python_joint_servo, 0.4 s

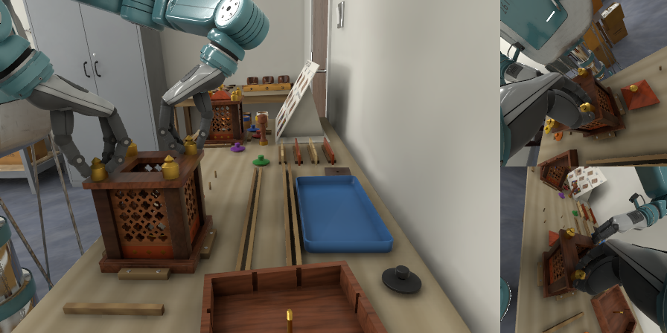R joints 34 37 -65 132 28 -74 30, 316 -51 1000, -1 0 -100, 67 74 -1, 16, tips 14 31 124, 25 62 125, 6 62 124. L joints 72 7 -84 51 104 -98 -119, 431 62 997, 0 -1 -100, 95 30 0, 16, tips 15 -32 124, 24 -63 125, 6 -64 126. Torso joints 451. Base. Camera 590 -494 1153, -9 94 -34, 100 8 -5
right.servo_j([0.597, 0.647, -1.137, 2.296, 0.490, -1.284, 0.531])
right.gripper.move(0.016)
right.move_thumb(0.014, 0.031, 0.124)
right.move_index(0.025, 0.062, 0.125)
right.move_middle(0.006, 0.062, 0.124)
left.servo_j([1.256, 0.127, -1.460, 0.886, 1.823, -1.711, -2.078])
left.gripper.move(0.016)
left.move_thumb(0.015, -0.032, 0.124)
left.move_index(0.024, -0.063, 0.125)
left.move_middle(0.006, -0.064, 0.126)
torso.move(0.451)
base.move(0.000, 0.000, 0.000)

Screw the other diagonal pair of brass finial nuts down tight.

right.servo_j([0.599, 0.645, -1.140, 2.293, 0.492, -1.282, 0.529])
right.gripper.move(0.001)
right.move_thumb(0.019, 0.049, 0.119)
right.move_index(0.023, 0.052, 0.122)
right.move_middle(0.005, 0.055, 0.121)
left.servo_j([1.253, 0.143, -1.450, 0.908, 1.826, -1.697, -2.042])
left.gripper.move(0.002)
left.move_thumb(0.015, -0.038, 0.122)
left.move_index(0.023, -0.059, 0.124)
left.move_middle(0.006, -0.060, 0.124)
